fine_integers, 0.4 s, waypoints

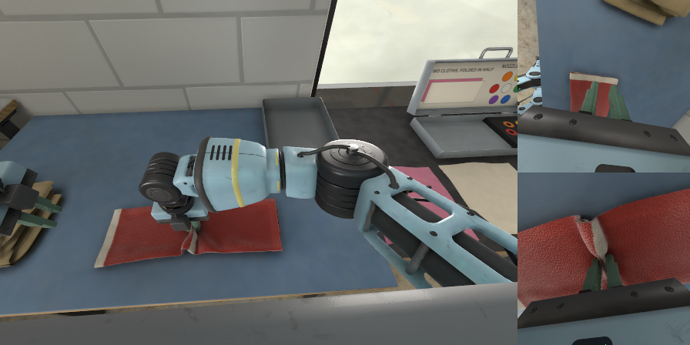R 413 148 818, 0 1 -100, 2 -100 -1, 11. L 396 398 945, 18 -1 -98, 98 3 18, 20. Base. Head -4 52. Camera 179 -5 1327, 62 -4 -79, -7 -100 0
41341,14845,81808,-31334,-295,3,1053,39587,39820,94545,20865,21583,1836,1997,0,0,0,-672,9051

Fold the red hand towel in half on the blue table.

41338,14773,81383,-31399,-277,2,420,39646,39849,94549,20867,21584,1831,1997,-1,15,0,-685,9023
